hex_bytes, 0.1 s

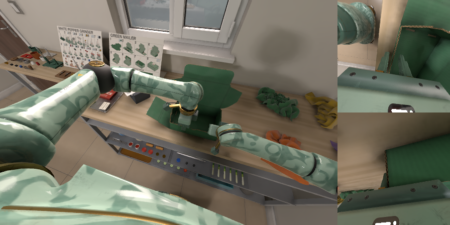R 252 540 309, 17 81 57, -95 -1 30, 10. L 76 479 304, 1 100 3, 30 -3 95, 26. Base. Head 17 52. Camera 564, 0 78 62, 100 0 0

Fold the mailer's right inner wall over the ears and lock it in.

800800800800800800EB67F87FC8488028087FEC31800800800800800
